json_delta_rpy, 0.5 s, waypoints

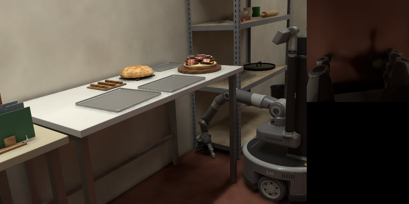R 708 -57 25, -1 0 -100, 97 -24 -1, 152, tips 0 -93 176, 30 91 178, 0 91 178, -30 91 178. Base. Camera -726 2083 1252, 66 -70 -28, -74 -66 -8

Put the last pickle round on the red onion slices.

{"arm": {"position": {"x": -62.3, "y": 24.8, "z": 0.0}, "rotation": {"roll": 0.1, "pitch": 0.3, "yaw": -3.0}, "thumb": {"thumb_x": 0.0, "thumb_y": 0.2, "thumb_z": -0.2}, "index": {"index_x": 0.0, "index_y": -0.4, "index_z": 0.1}, "middle": {"middle_x": 0.0, "middle_y": -0.5, "middle_z": 0.2}, "ring": {"ring_x": 0.0, "ring_y": -0.2, "ring_z": -0.2}}, "base": {"forward": 0.7, "left": 0.0, "turn_left": 0.0}}
